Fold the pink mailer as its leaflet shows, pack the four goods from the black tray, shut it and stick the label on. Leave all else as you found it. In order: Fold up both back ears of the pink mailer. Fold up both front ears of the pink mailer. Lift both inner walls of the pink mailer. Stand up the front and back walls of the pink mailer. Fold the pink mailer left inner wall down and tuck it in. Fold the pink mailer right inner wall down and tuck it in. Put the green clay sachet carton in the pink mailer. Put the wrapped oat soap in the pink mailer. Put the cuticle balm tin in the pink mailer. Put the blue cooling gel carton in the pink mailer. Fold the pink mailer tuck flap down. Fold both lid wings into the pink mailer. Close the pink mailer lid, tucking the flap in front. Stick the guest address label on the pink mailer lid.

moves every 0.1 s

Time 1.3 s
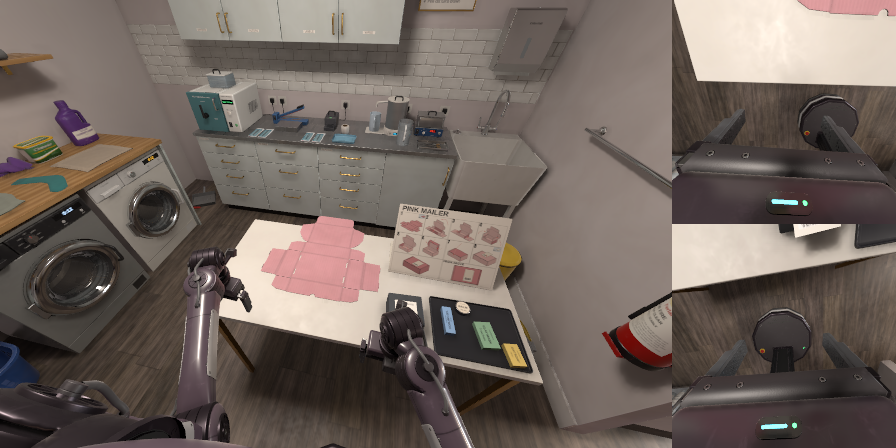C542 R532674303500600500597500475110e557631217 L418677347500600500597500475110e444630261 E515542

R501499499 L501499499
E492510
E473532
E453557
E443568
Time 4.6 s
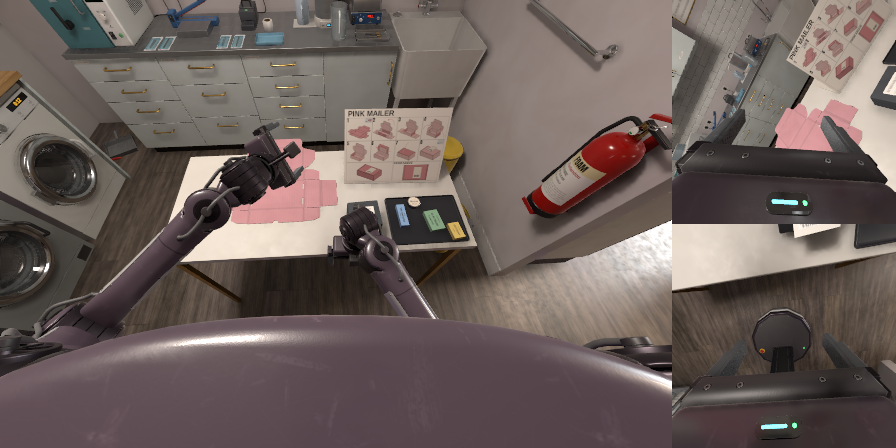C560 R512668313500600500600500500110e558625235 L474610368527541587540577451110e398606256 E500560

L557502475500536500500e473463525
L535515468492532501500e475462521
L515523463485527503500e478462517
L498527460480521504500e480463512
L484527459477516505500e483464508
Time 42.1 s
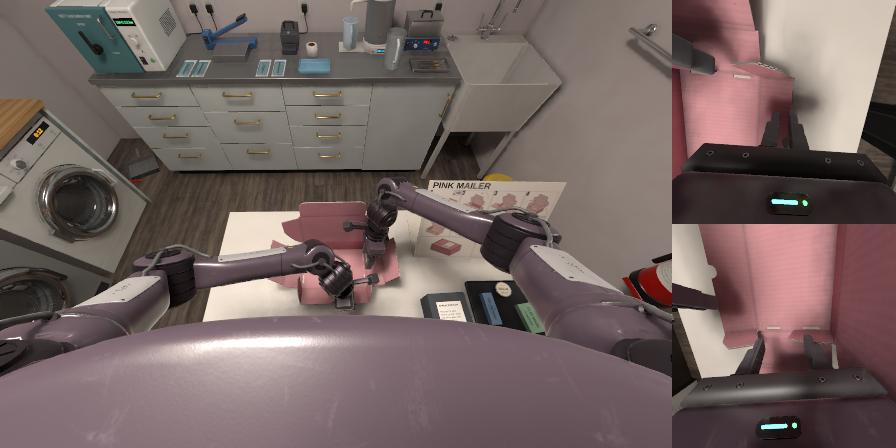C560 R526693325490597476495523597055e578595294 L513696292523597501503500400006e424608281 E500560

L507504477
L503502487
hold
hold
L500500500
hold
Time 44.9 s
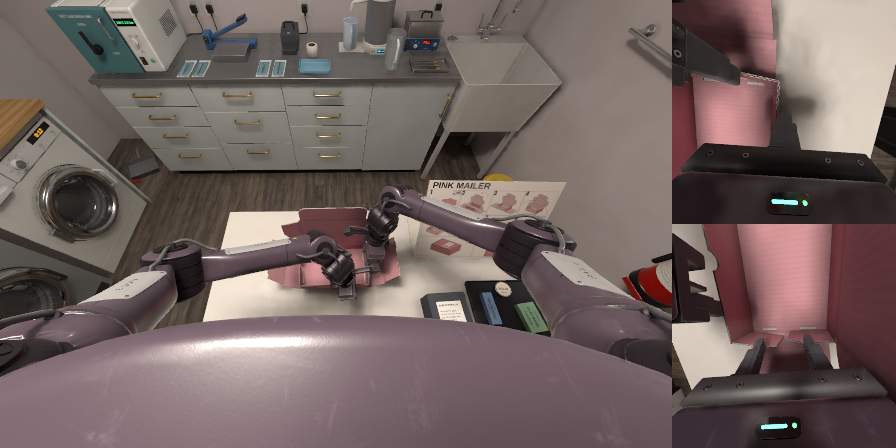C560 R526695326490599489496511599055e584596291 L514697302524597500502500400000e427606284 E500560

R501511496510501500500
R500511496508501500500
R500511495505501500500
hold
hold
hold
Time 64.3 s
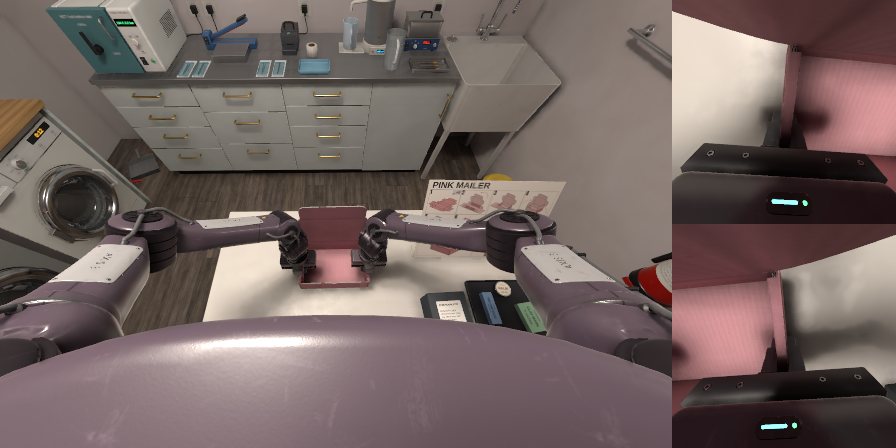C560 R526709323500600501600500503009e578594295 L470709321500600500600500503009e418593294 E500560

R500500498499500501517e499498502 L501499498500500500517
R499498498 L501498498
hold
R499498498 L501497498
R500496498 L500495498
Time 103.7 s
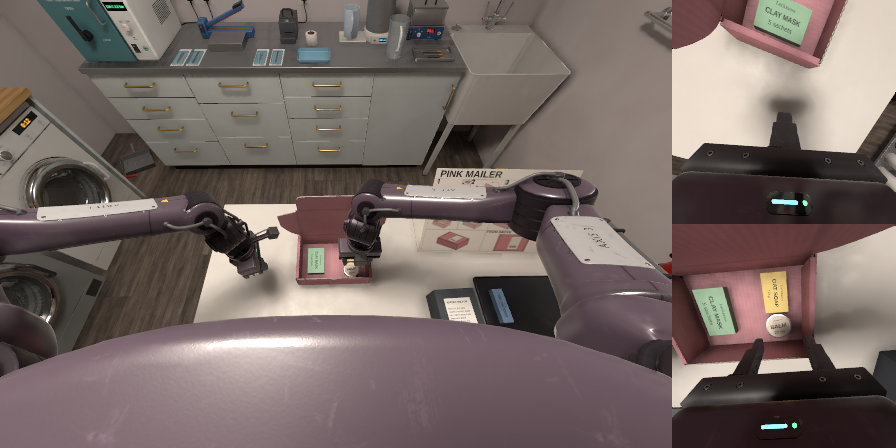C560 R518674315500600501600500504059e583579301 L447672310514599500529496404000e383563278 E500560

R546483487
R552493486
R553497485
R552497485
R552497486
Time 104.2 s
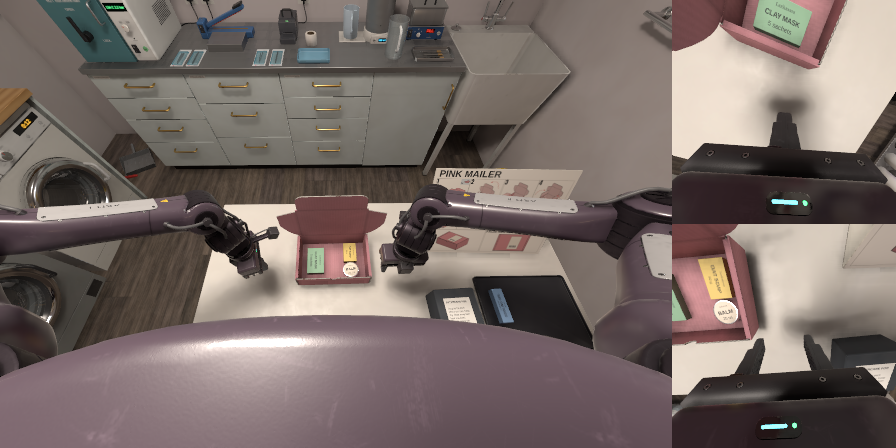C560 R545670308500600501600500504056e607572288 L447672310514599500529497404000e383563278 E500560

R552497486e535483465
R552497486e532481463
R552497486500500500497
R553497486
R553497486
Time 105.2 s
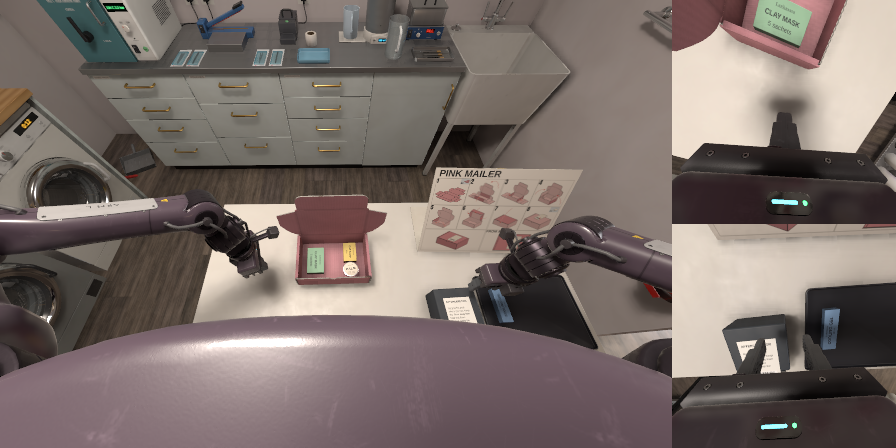C560 R604667294499600500600500504053e631553242 L447672311514599500529497404000e382563279 E500560

R551498486500499500497
R550501487
R546507488
R531520491
R516529495
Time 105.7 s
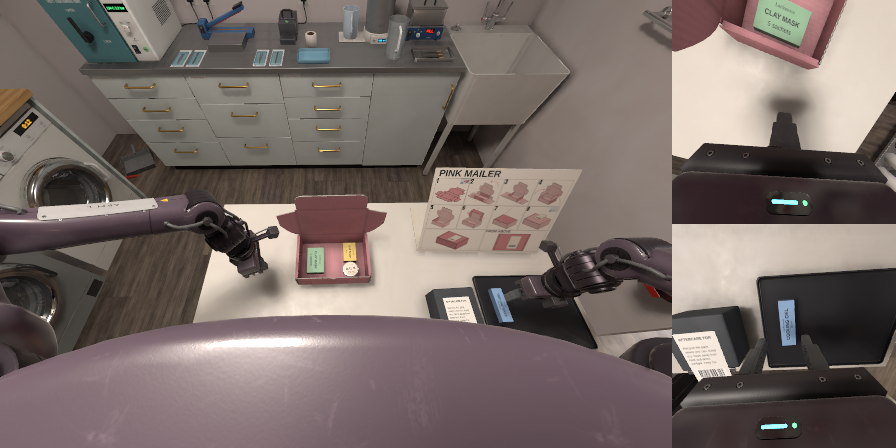C560 R626673289499600500600501505050e631550235 L447672311513599501529497404000e382563279 E500560

R505528498500500499500
R500522499
R499511499
R499502498
hold
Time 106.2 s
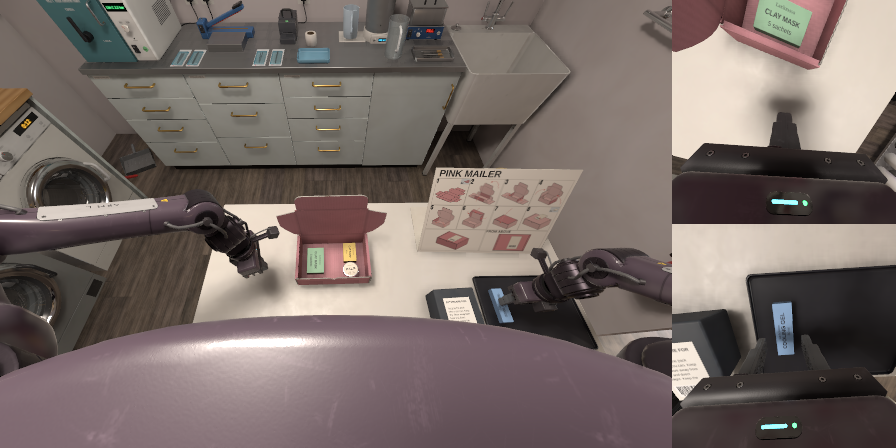C560 R628681288500600500600500505050e631553240 L447672310513599500529497404000e382563279 E500560

hold
hold
hold
R498499501
R497499501
hold
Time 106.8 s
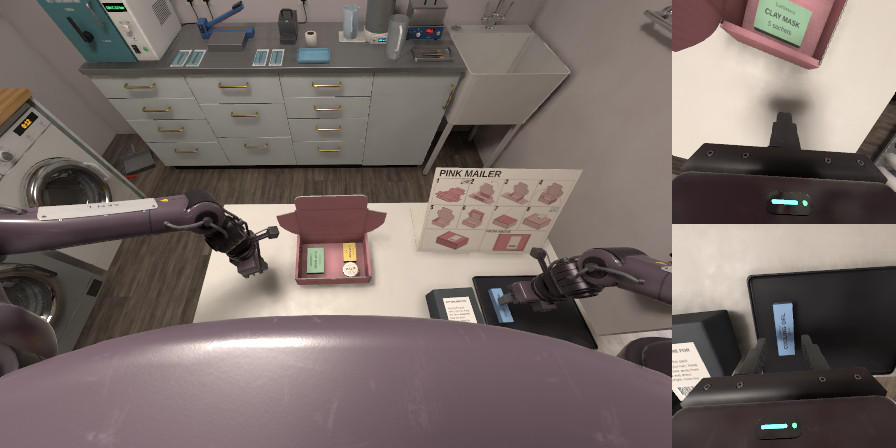C560 R627681288500600500600500505050e631553240 L447672311513599500529497404000e382563279 E500560

hold
hold
R499510499
R499521500
R499524500
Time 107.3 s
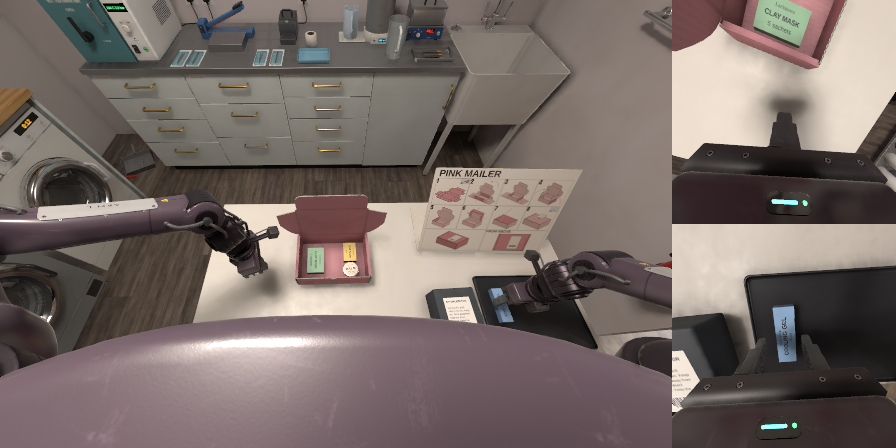C560 R627687289500600500600500505050e631556244 L447672311513599500529497404000e382563279 E500560

R500523499e497511519
R499518498
R499512500
R499506497
R499501499
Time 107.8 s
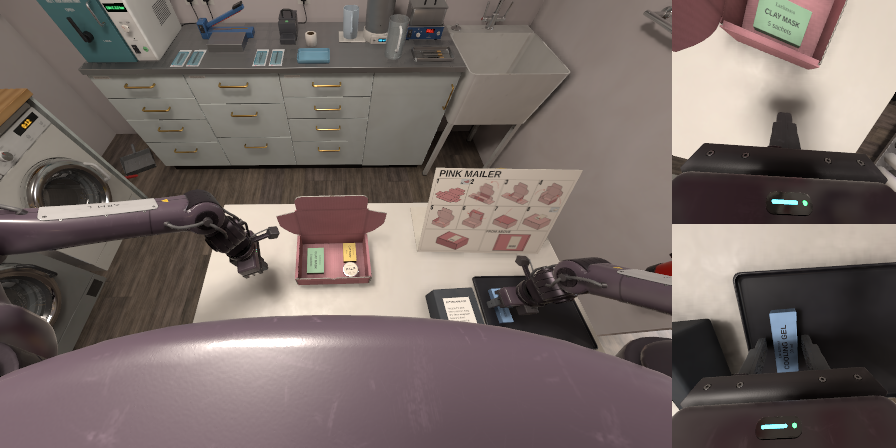C560 R627695289500600500600500505050e629560250 L447672310513599500529497404000e382563278 E500560

hold
R499499499500501500480
hold
hold
hold
hold
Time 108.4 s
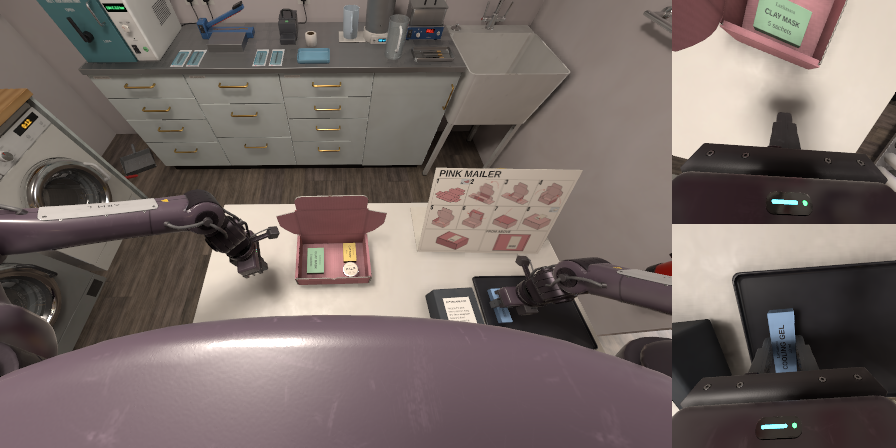C560 R627695289500600500600500504032e629560250 L447672310513599500529497404000e382563279 E500560

R499499499500499500497
hold
hold
hold
hold
R499487500
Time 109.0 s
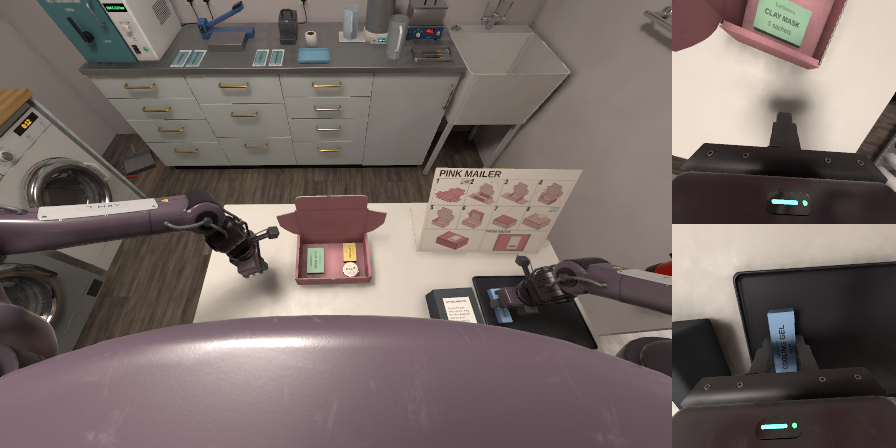C560 R627694288500600500600500505031e629560250 L447672310513599500529497404000e382563279 E500560

R500474500
R500462499
R497455499
R487455502
R475462506
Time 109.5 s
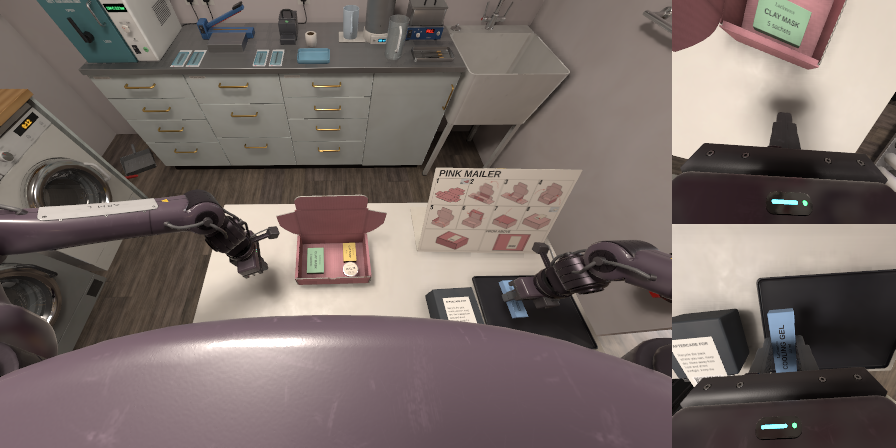C560 R625675289500600500600500505031e631552237 L447672311513599501529497404000e382564279 E500560

R461478511
R452493513
R448499514
R448500514500501500500
R448500513
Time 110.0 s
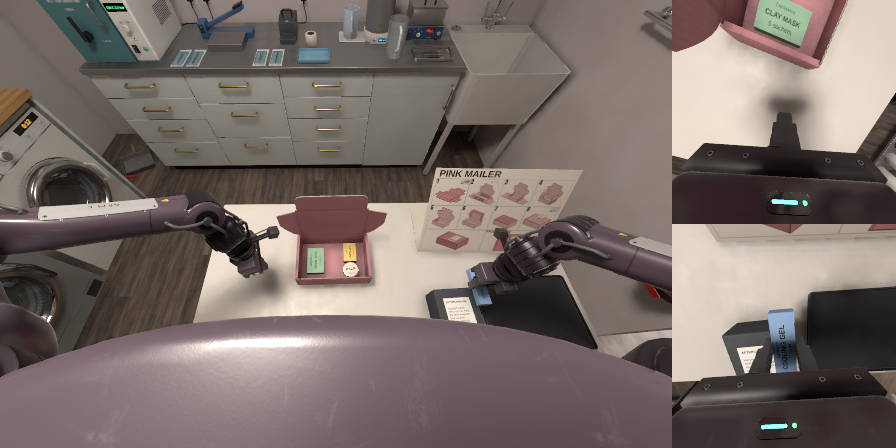C560 R597670297500600500600500504031e631555245 L447672310513599500529496404000e383563279 E500560

R448499513e492511540
R449499513e488512543
R450499515
R449501512
R449500513
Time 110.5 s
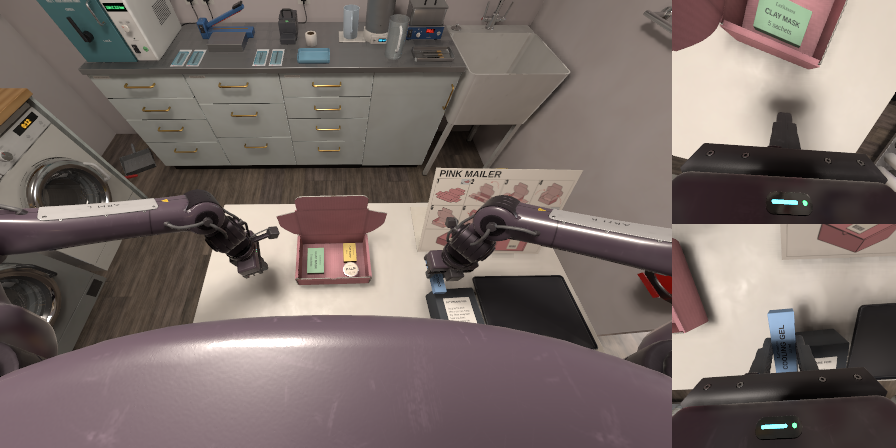C560 R569670305500600500600500504031e624562267 L447672310513599500529496404000e383563278 E500560

R449499514
R449499514
R449499513e465511541
R449500513
R449500513
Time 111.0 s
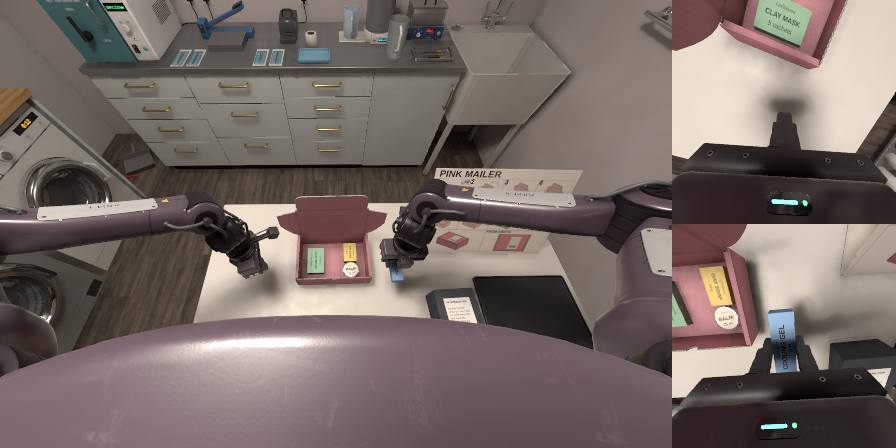C560 R543670312500600500600500504031e607570289 L447672310514599500529497404000e383563278 E500560

R449499513
R450499514
R450499513e453506524
R451500513e452504521
R453500513
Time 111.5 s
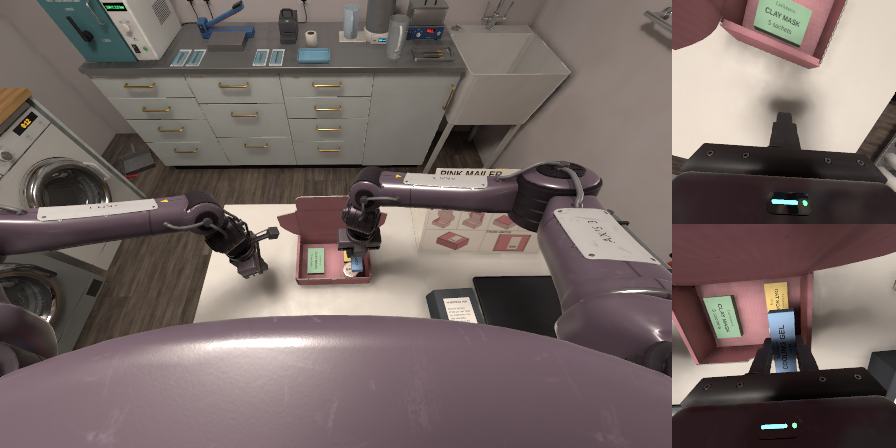C560 R512670321500600500600500504031e582575303 L447672310514599500529496404000e383563278 E500560

R458500511
R465501509
R476506506
R487511503
R495508501
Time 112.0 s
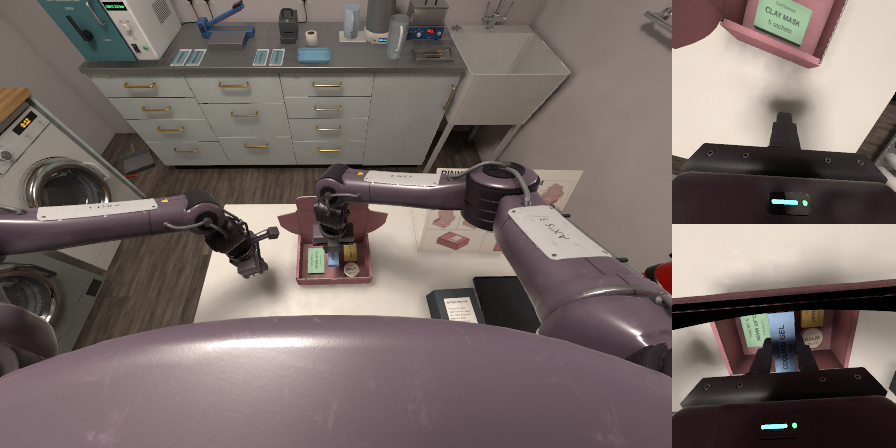C560 R498673325500600500600500504031e565578306 L447672310514599500529496404000e384563278 E500560

hold
hold
hold
hold
hold
R502499498
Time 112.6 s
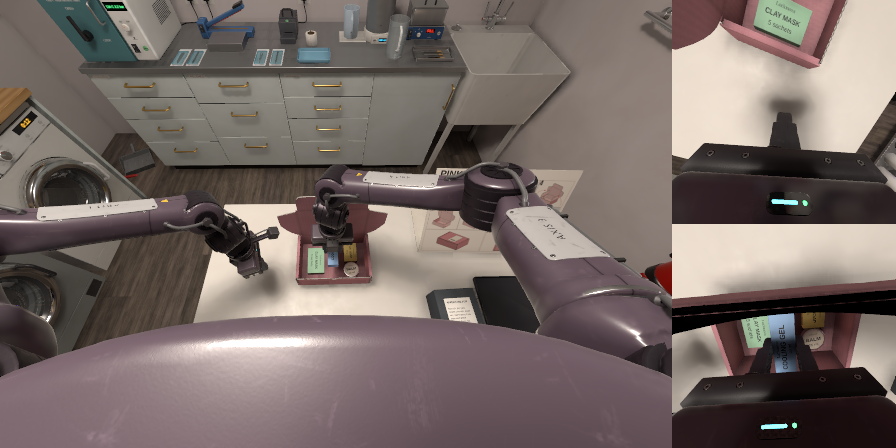C560 R498674325500600500600500504031e564579306 L447672310514599500529496404000e383563278 E500560

R503499498
hold
hold
hold
R501511499
R501523499
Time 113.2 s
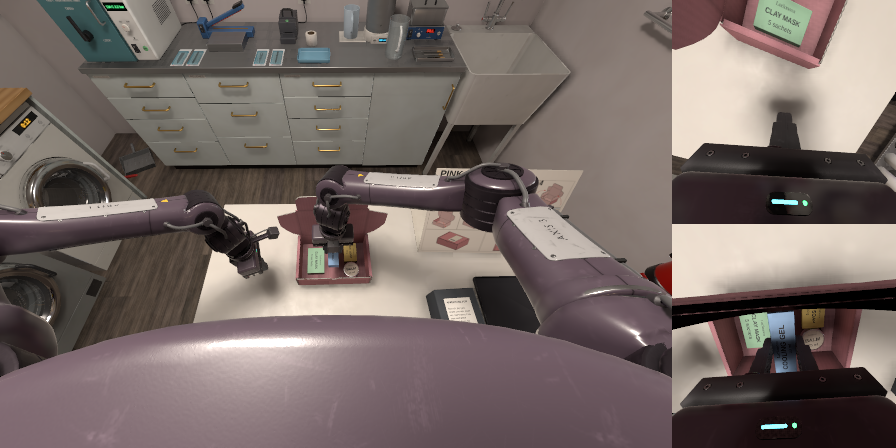C560 R498676325500600500600500504031e564580306 L447672310514599500529496404000e383563278 E500560

R501529498
R501530498e489512495
R501528499e489509496
R501523499
R501517499
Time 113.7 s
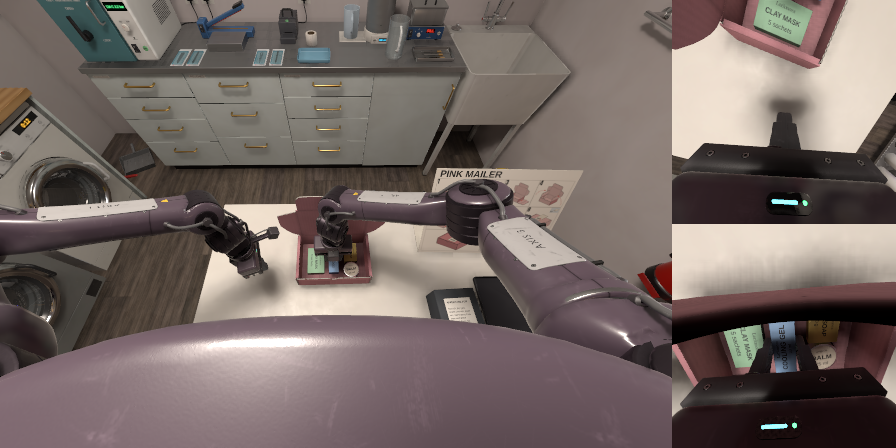C560 R498692325500600500600500504031e559586303 L447672310514599500529496404000e383563278 E500560

R501511499500501500507
R501505499
hold
hold
hold
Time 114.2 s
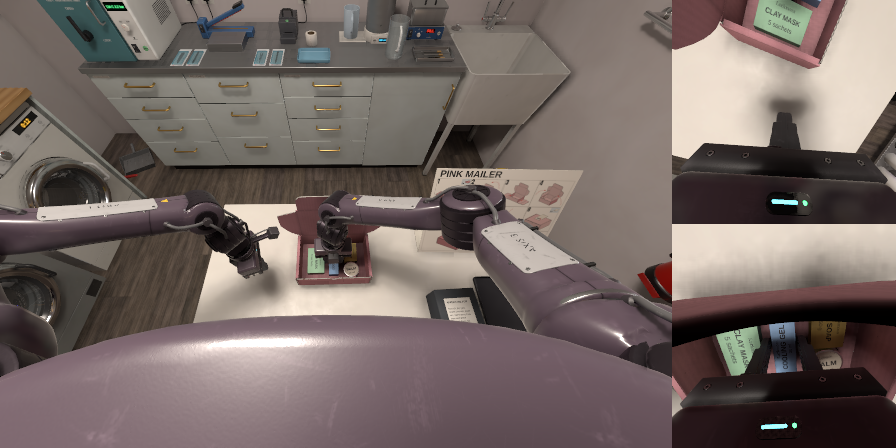C560 R498695325500600500600500503038e558587302 L447672310514599500529496404000e383563278 E500560

hold
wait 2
R501487499
R501474499
R501461499
R502453498500499500497e513478509
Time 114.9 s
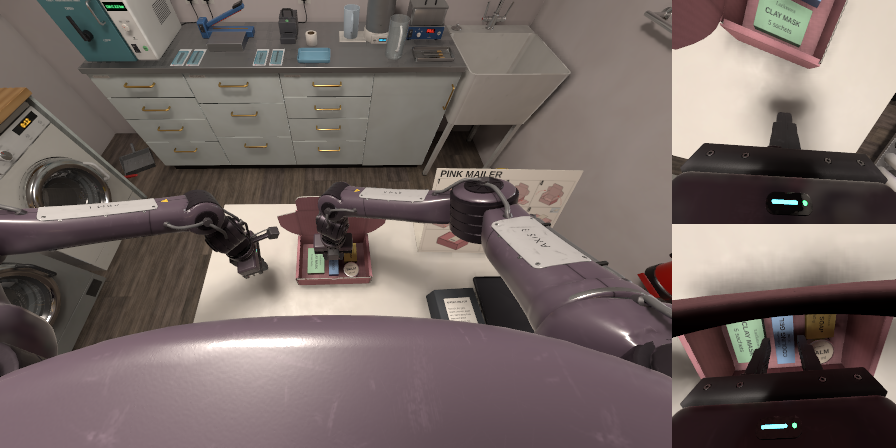C560 R498685325500600500600500503038e562583304 L447672310514599500529496404000e383563278 E500560

R505455496501493501500e515477509
R508463494501488502500e518481506
R510475492500485503500
R511484491500482503491
R511489491501481503500
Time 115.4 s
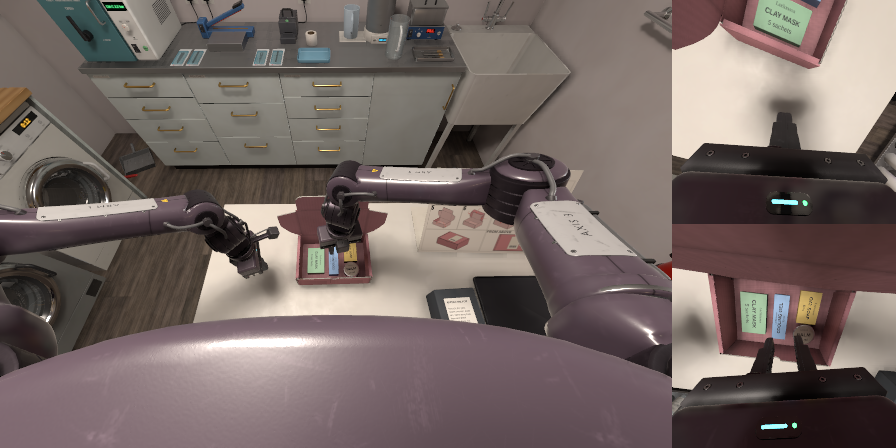C560 R502667322496600501596504526026e573574306 L447672310514599500529496404000e383563278 E500560

R511490492502482503496
R511490491501482503500
R510489491501482503496
R510489491501483503500
R510490491501484503500e515489497
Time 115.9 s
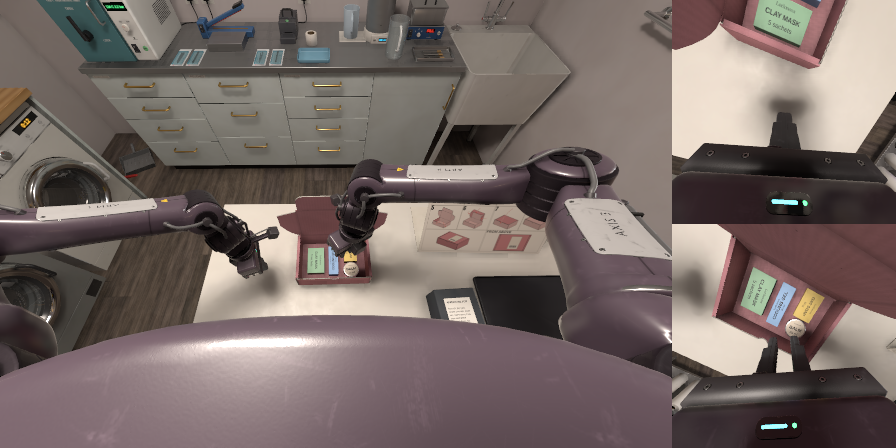C560 R507662318490599501583508555018e583570304 L447672310514599500529496404000e383563278 E500560

R509492493501486502500
R507493494501489502497
R506495495500492501500
R504496497500494501500
hold
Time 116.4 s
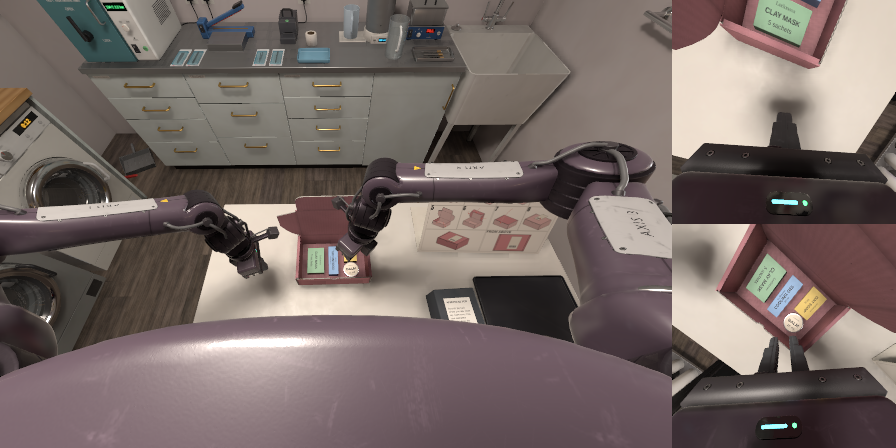C560 R510658315486599500568510573015e589566303 L447672310514599500529496404000e383563278 E500560

hold
hold
R501497499 L501497499
R501490498e499491500 L501490499e501491501
R501482499e499482500 L500482499e501482502
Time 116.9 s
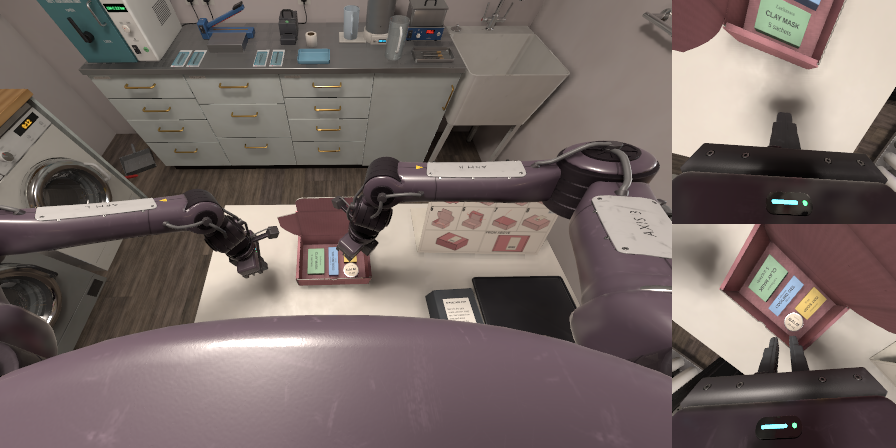C560 R510658315486599500567510573015e589567303 L447672310514599501529497404000e383565278 E500560

R501479499e499479501 L500478499e501479502
R501480498e499482501 L501480498e501482501
R501484499e499484500 L501484499e502484502
R501492499e498491500 L501492499e502491502
Le502499502
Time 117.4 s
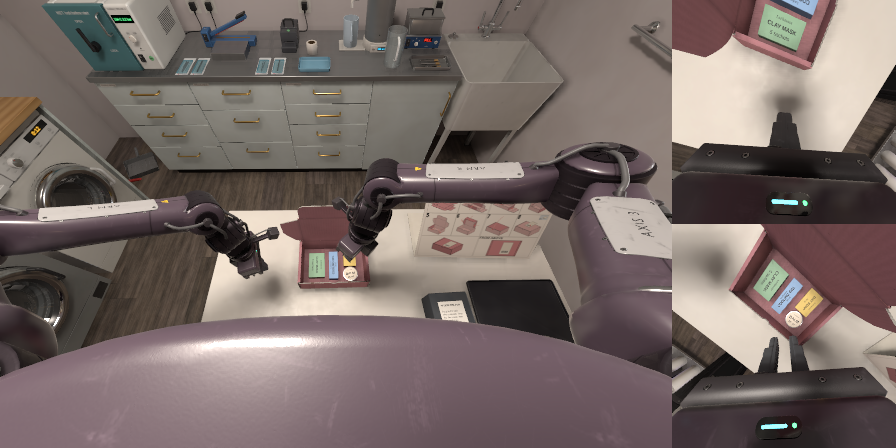C560 R510659315486599499568510573015e589566303 L447673310514599500529496404000e383564278 E500560

hold
hold
hold
R500495502501497501500
R500490505502493502497
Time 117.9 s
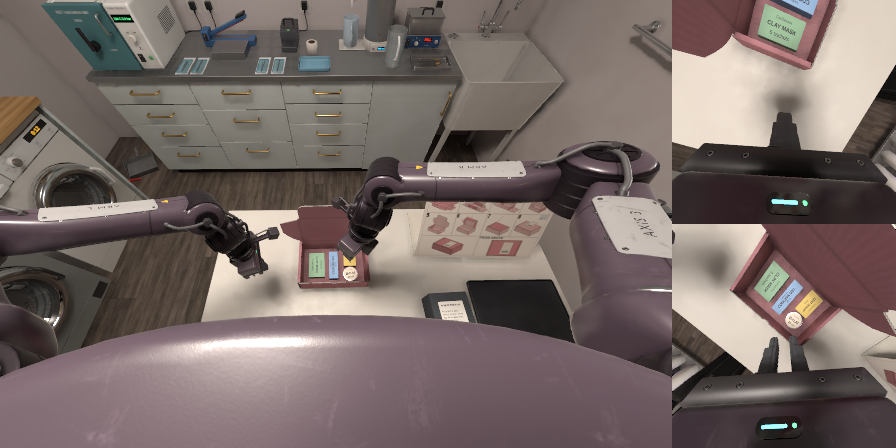C560 R510657316485599500565510575015e589566303 L447673310514599500529496404000e383564278 E500560

R500486508502489502500
R499483510503487503500
R499481512504485504500
R499480511504484504496 L502500499500501500500
R499480512503484503500 L510503500501503498500
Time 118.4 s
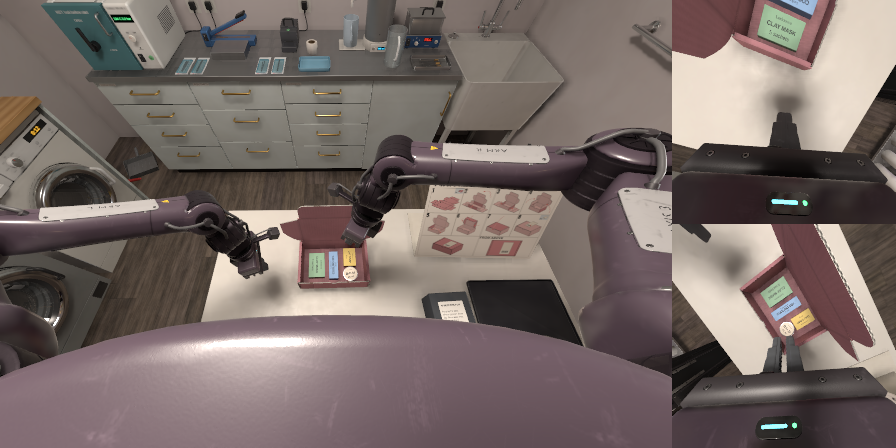C560 R509647322479598501541508591006e592560302 L448673310514599500527497404000e383564278 E500560

R499480511503484503500 L519508501502506496500
R499479512504484504500 L529513502503509494500
R499480512504484504494 L536516502503511492500
R499480511504485503500e500487501 L537516502503512491500
R499481512503485503500e499487501 L534515502503511492500
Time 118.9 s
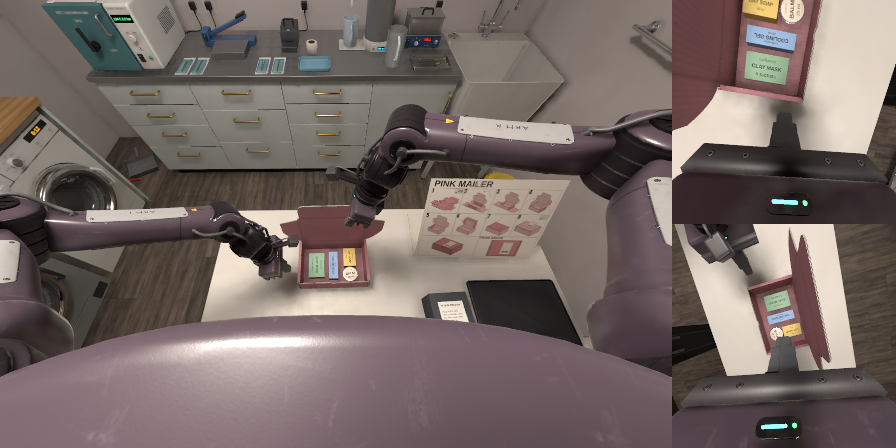C560 R508638328473596501514503599000e594554302 L463680312526597501510498401000e389570283 E500560

R498485516503486503500e497490502 L527515501502507495500e518512514
R497490521503488503500 L520515500501503498500
R496497523502493502500 L512513500501501499500
R497504522 L505512499
R498505517 L501509500
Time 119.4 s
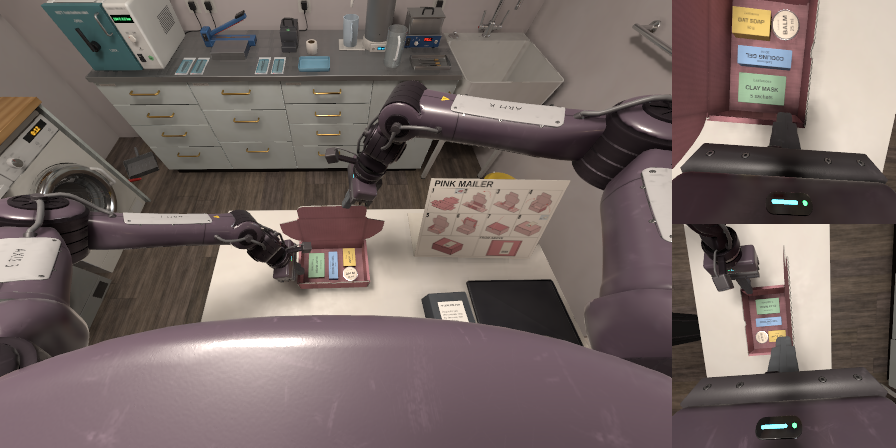C560 R506634341469595499497500600000e590551304 L472689312531595501503500400000e396576288 E500560

R498503511500500500500 L500507499
R499501505 L500503498
hold
R501500499
L500502498
R501500499
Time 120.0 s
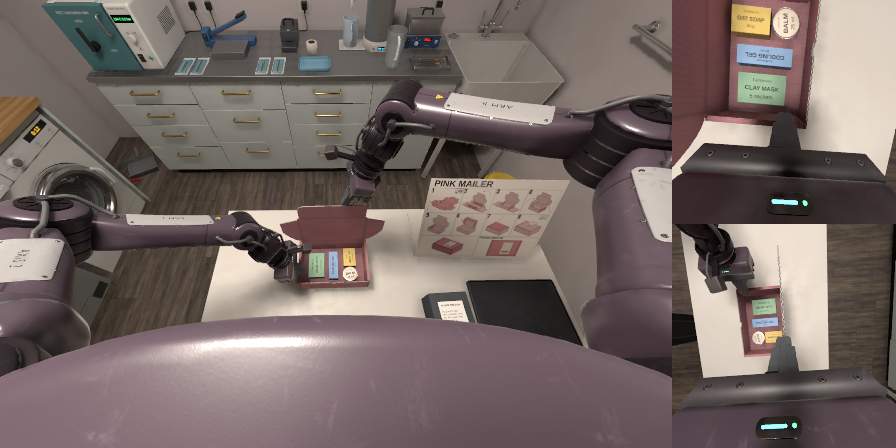C560 R506635344469595499497500600000e588552305 L473690313531595502503500400000e396577288 E500560

R501503499
R500507498
R500509498
R500508498
R501505493
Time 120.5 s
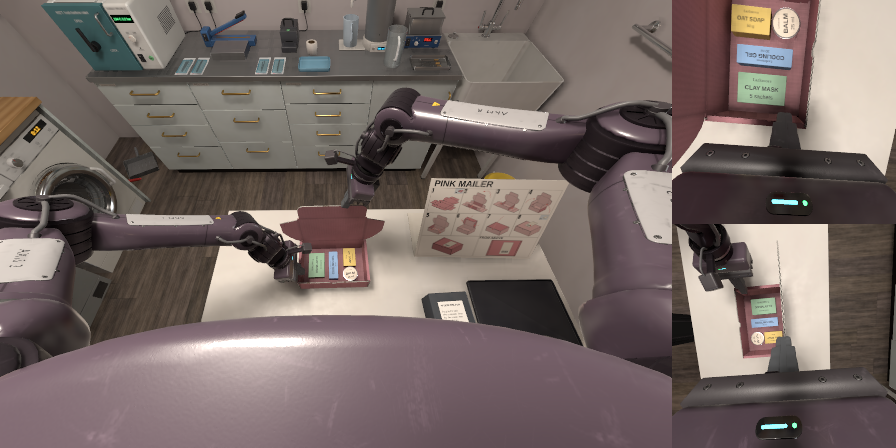C560 R506639343469595499497500600000e588553305 L473690313531595501503500400000e397577288 E500560

R501504487
R501505483
R501507481
R501508482
R501510483e502503499
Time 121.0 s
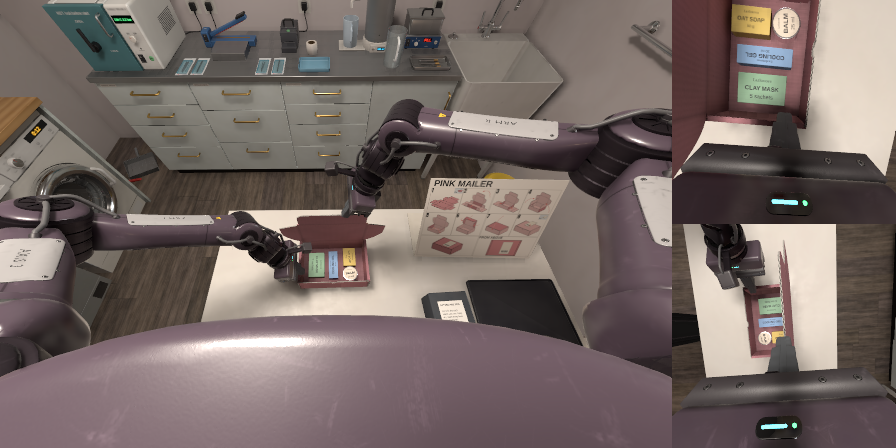C560 R506639336469595500497499600000e591555304 L472690313531595502504501400000e397577289 E500560

R501511484
R501512484
R501513484
R501515484
R501519486
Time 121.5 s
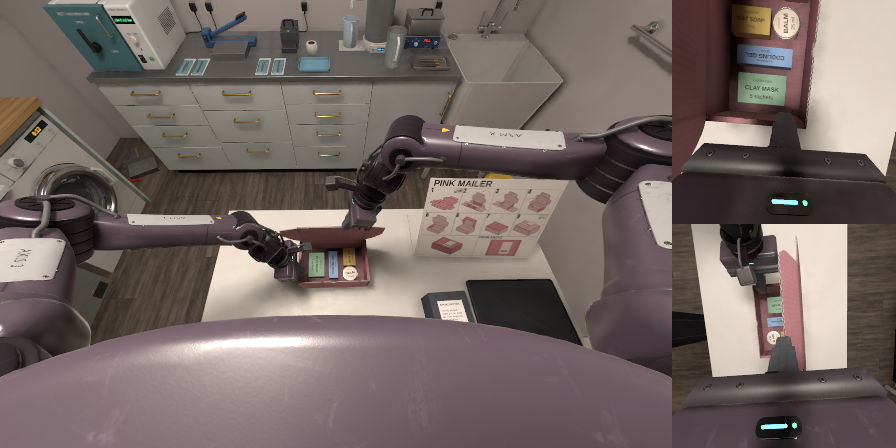C560 R506642328469595499497500600000e594556303 L472690314531595502504501400000e397577289 E500560

R501522489
R501523492
R501521495
R501521498
R501521500
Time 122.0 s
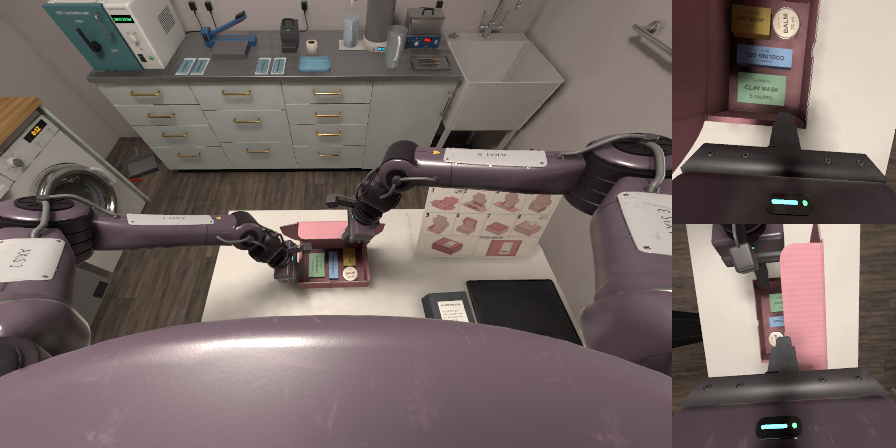C560 R506654325469595499497500600000e594561302 L473690313531595502503500400000e397577289 E500560

R501520503
R500518506
R501517507e493505503
R501513507
R501501501
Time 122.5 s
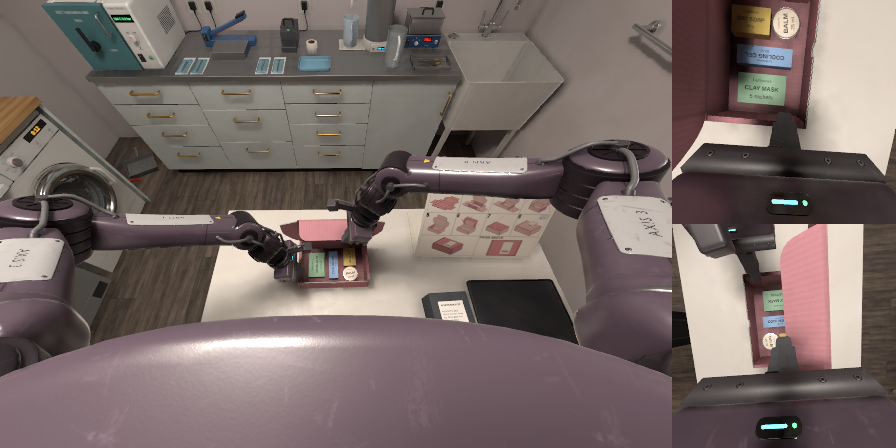C560 R506661328469595499497500600000e591565302 L473690313531595501503500400000e397577288 E500560

R501490493
R501483492
R501480494
R501479499
R500478504 L499501498
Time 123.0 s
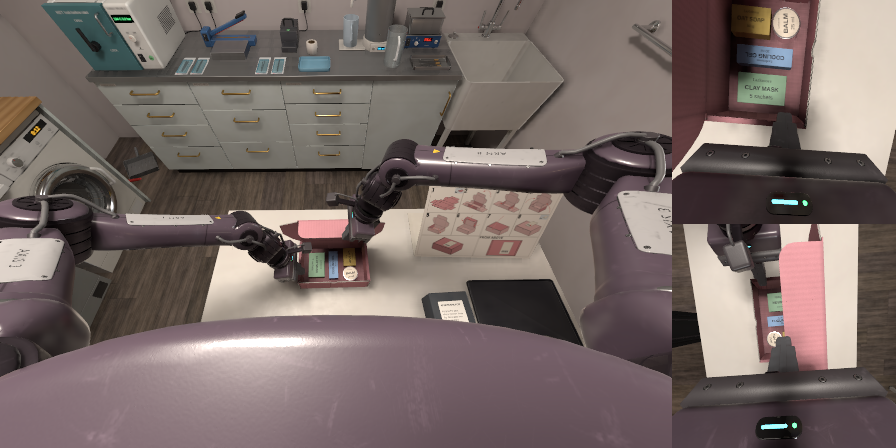C560 R507651326469595499497500600000e593561302 L473690313531595502503501400000e396577288 E500560

R500477508 L497496498
R502479509 L494489498
R514486503e509489496 L490480501500500501500
R528492497 L484476504500500502500
R540496494 L479477509500500504500
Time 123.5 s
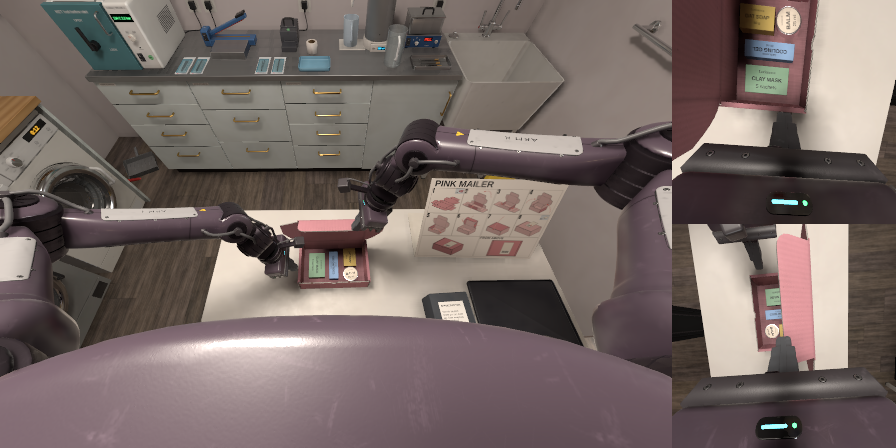C560 R515643328469595499497500600000e599555299 L467681314529596501503500400000e392572286 E500560

R546499495500500499500 L474479513500500507500
R548504499500500496500 L472481517500500508500e498483504
R547511503500500494510 L472482519499500508512e500483506
R543517508500500492507 L475483521499500508500
R538522511500500490524 L481483522500500507527
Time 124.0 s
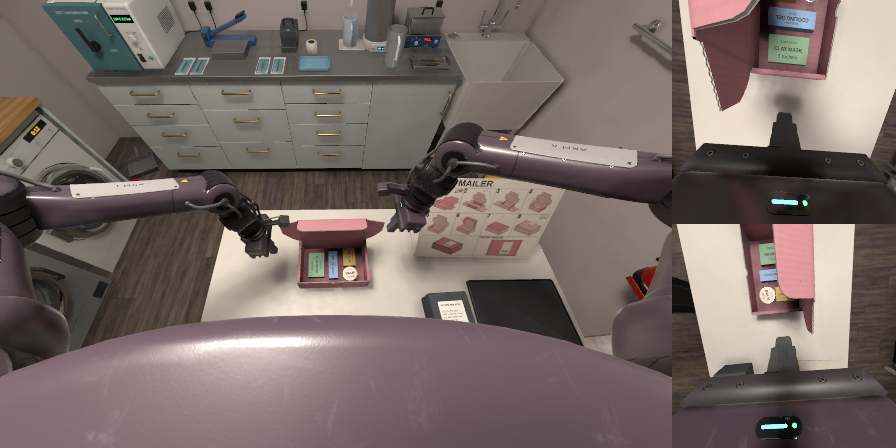C560 R540649331479598499497500600006e610554290 L452671325515599501503500400000e389563287 E500560

R526527514501500490500e488503511 L488485522500500507500
R513529516501500490528 L493488520500500507539
R505525515501500491500 L498490517500500505500
R500521511500500494540 L500493514500500504523
R498515508500500496530 L500494511500500503500
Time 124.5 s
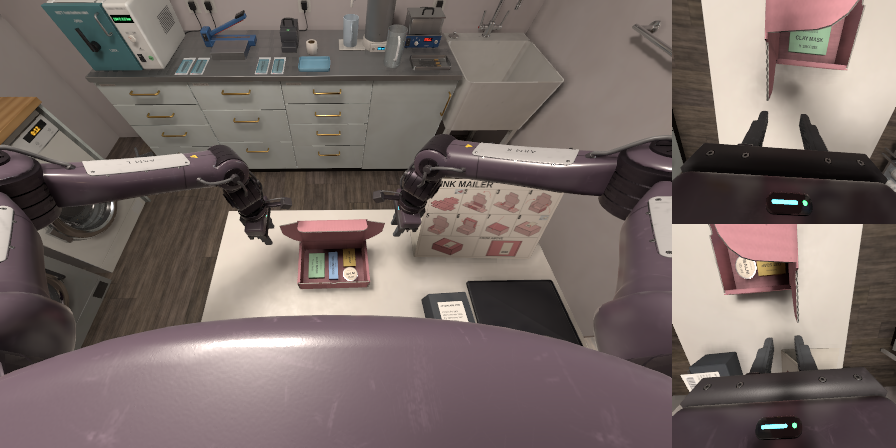C560 R545664338494600499497501600037e601558296 L449666335505600500503500400045e395560292 E500560

R498509505501500497500 L501495506500500502500
R499504501501500498500 L501497502
R500501499
hold
hold
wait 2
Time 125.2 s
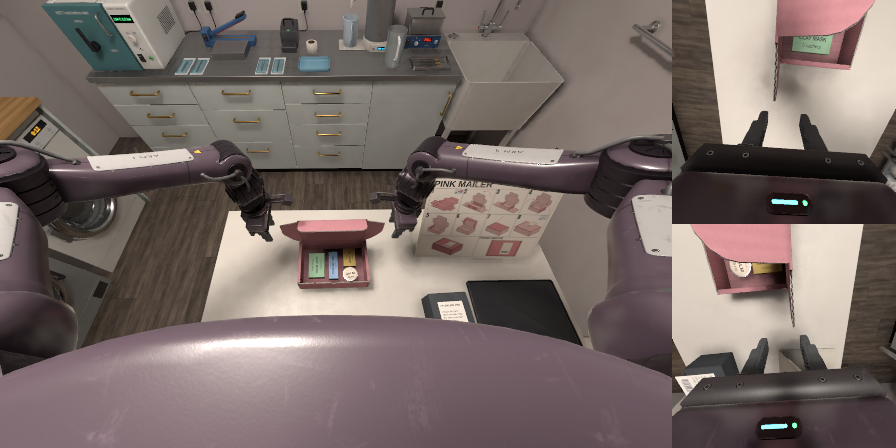C560 R545666340496600500497500600045e598560298 L449665336504600500503500400045e397560294 E500560

L501500499
hold
L501499499
hold
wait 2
R498499513 L500499512
